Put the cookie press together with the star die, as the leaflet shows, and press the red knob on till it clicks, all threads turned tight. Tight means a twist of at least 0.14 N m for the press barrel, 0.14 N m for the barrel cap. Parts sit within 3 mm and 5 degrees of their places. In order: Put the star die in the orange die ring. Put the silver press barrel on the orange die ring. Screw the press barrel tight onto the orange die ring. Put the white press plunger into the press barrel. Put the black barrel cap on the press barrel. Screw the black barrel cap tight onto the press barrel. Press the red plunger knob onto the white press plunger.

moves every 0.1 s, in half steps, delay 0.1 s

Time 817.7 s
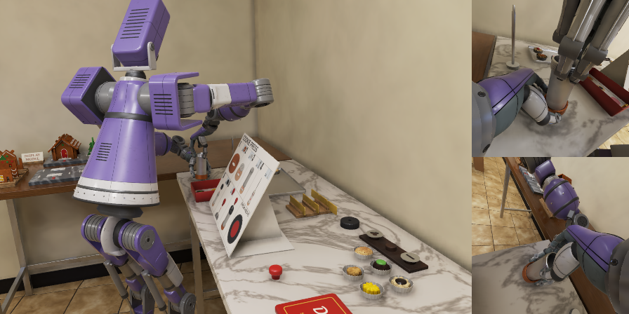C515 R457614667500600500418500558038t517520624i524570625m507576626r490542557e523544601 L457638670509564424401499487031t517483624i516420626m506455563r490457556e372590661

Rt497503499i500501500m500494499e504568480 Lt498470492i503534491
Rm500494499r500499501e498568483 Lt498472493i503531493
Rr500499503e492570483 Lt498474494i504529494
Rt498504500e488568484 Lt497476495i504527495
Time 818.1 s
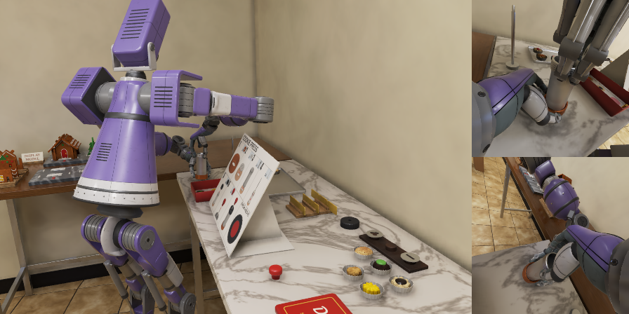C515 R457613667500600500419500558040t517518624i524571625m507576626r490542558e523559597 L457638669510564424401499487031t517483624i515420626m506455563r490457556e372590661

Rr500499502e484570485 Lt497479495i504524495
Re478566488 Lt497480496i503523496
Rr500500501e472568487 Lt496481496
R500500500500500500500 L500500500500500500500t497475494i503530493
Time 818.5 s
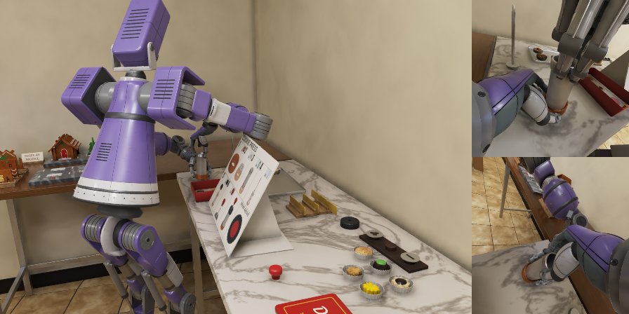C515 R457613668500600500419500558040t517518625i524571625m507576626r490541560e520569595 L457638669509564424401499487031t517483624i516419626m506455563r490457556e372590661

Lt497473493i503532492
hold
hold
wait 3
Re506486503
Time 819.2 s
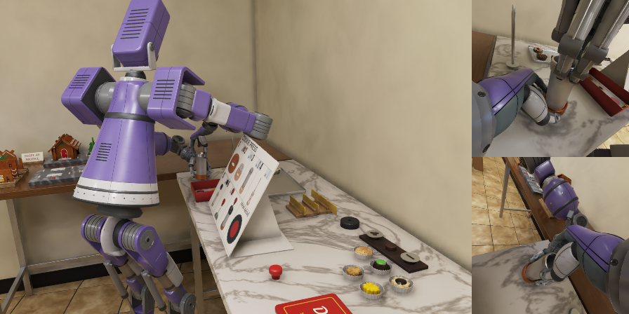C515 R457613668500600500419500558040t517518625i524571625m507576626r490542560e520569595 L456637669509564424401499487031t516483624i515420626m506455563r490457556e372590662

hold
Re506484503
hold
hold
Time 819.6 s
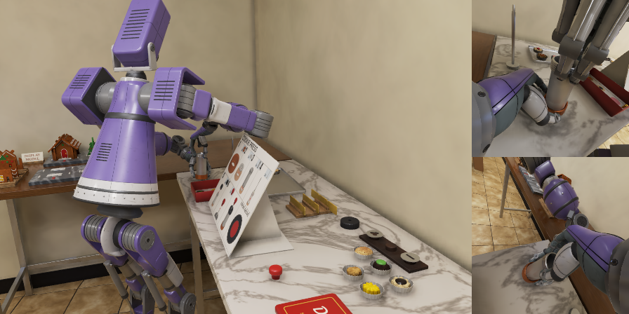C515 R457613668500600500419500558040t517518625i524571625m507576626r490542560e521567596 L457637670509564424401499487031t516483624i514420626m506455563r490457556e371590662

hold
R500500500t497504499 Li504530493
Re506486503 Lt497479496i504526495
Rt497503499m500495498r500500501e511462509 Lt496481496i503523496
Re512444511 Lt497482496i503522496
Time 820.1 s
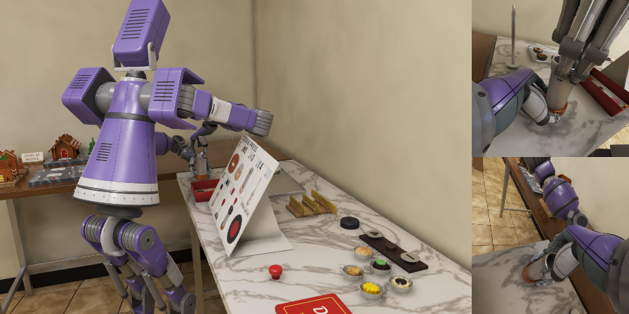C515 R457613668500600500419500558040t516518624i524571625m507576626r490542560e522563597 L457637669509564424401499487031t515483624i515419626m506455563r490457556e371591662

Rt498505499m499493498e511440512
Rt498509499i499497500m499491498r500500499e508440515 Lt498479496i503527495
Rt498514498i499495499m499489497r500500497e503440516 Lt498471493i503534491
Re499440514 L500500500t499467491i504538489
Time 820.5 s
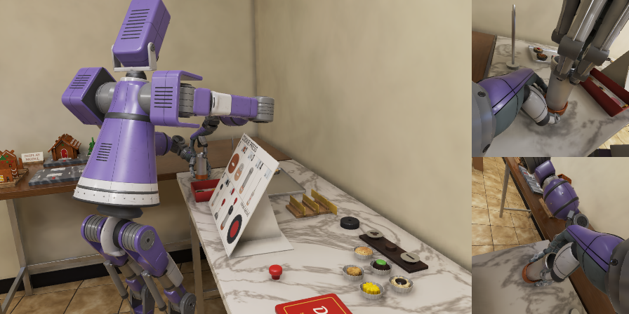C515 R457613668500600500419500558039t516519624i524570625m506576626r490542560e524550600 L457637670509564424401499487031t515483624i516419626m506455563r490457556e371591662

Rt498510498i500497499m500491497r500501497e495442515
Rt498507499i500499500m501492498e494452514 Lt500469491i504535490
Rt497504499i500501500m501494498 Lt499471492i502534491
Rt497503499r500500501 Lt499472493i502533492
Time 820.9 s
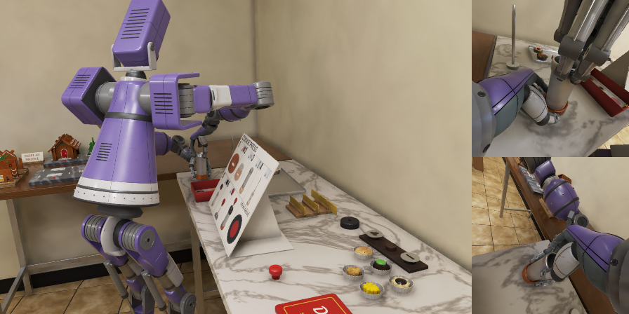C515 R457613668500600500419500558039t516519624i524570625m506577626r490543557e523541602 L457637670509564424401499487030t515482624i516419626m506455563r490457556e372590662

Rt497503500i500501500m500495499r500499502 Lt499474494i503531493
Rm500493498r500499503 Lt499478495i503527494
Rt498508499i500498500m499491498 Lt499481496i503524495
Rt499504499i500499500m500496499r500501500 Lt498483497i502522497
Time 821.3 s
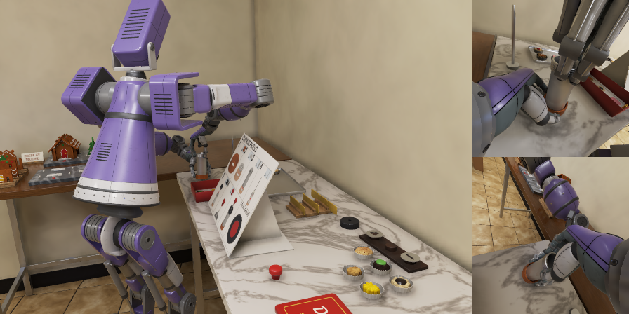C515 R457613668500600500419500558040t516518625i524571625m506576626r490542560e523541602 L457637670509564424401499487031t515483624i515419626m506455563r490457556e372590662

Rt500500499i500501500m500501500r500501498 Lt498484497i502521497
Rt500499500 Lt498481496i502524495
Rt500498500i500502500m500502500 Lt499475494i503530493
Rt500497500i500502500m500502500 Lt500471492i504534491
Rt500497500i500503500m500502500 Lt500471493i504532492
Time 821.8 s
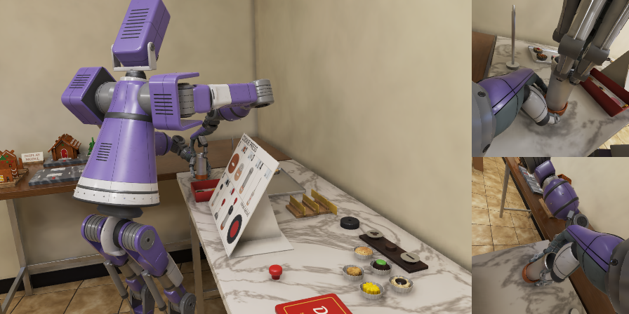C515 R457613668500600500419500558045t517516624i524574625m507579626r490543558e523541602 L457637669509564424401499487031t514483624i514420625m506455563r490457556e372590661

Rt499492500i499512500m500507499r500499503 Lt501473494i504530493
Rt499493500i499514500m500506499r500499505 Lt502475495i504528494
Rt499495500i499510500r500499505 Lt503479496i503524496
Ri500502500r500499505 Lt503483497i501519497
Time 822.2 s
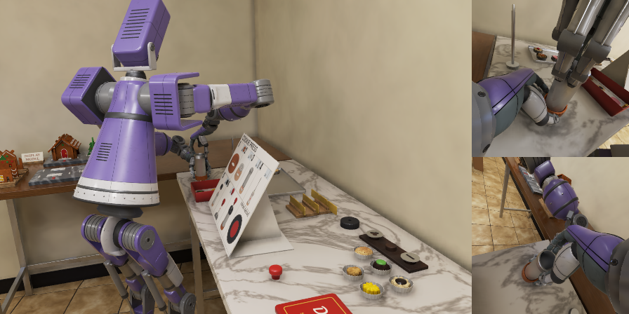C515 R457613668500600500419500558061t516509624i523586625m507585625r490541562e523541602 L457638669509564424401499487031t512484624i517420626m506455563r490457556e372590661

Ri500498500 Lt503485498i500516498
Lt503486498
Lt504483497i501518497
Lt504481497i502520497
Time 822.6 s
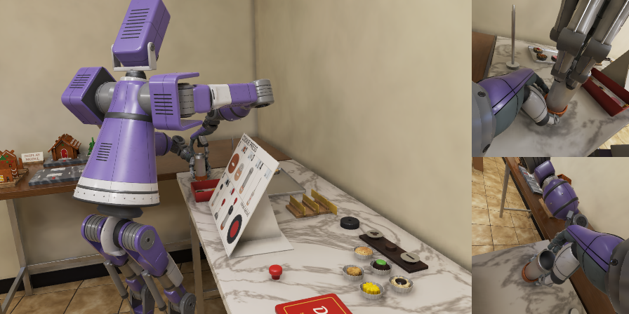C515 R457613668500600500419500558062t515508624i523585625m507586625r490541565e523541602 L457638669509564424401499487032t513484624i516420626m506455563r490457556e372590661

Lt502490499i501510499
Lt499500500i501500500
R500498500 Lt499501500i500499500
Lt499501500i500498500
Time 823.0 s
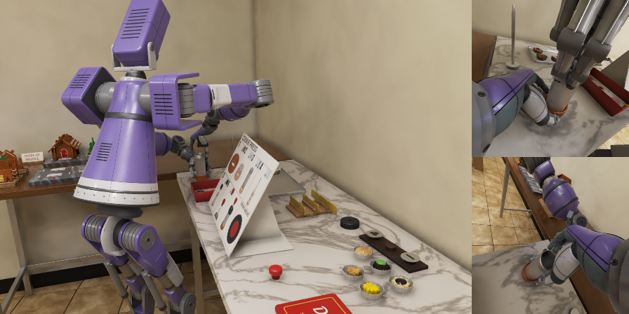C515 R457613668500600500419500558062t515508624i523585625m507586625r490541565e523541602 L457638669509564424401499487034t513486624i516419626m506455563r490457556e372590661

R500500500 Lt500502500i500498500
Rr500500501 Lt500503500i500498500
Lt501506500i499495500m500501504r500501504
Lt502505500i499497500m500501506r500501505
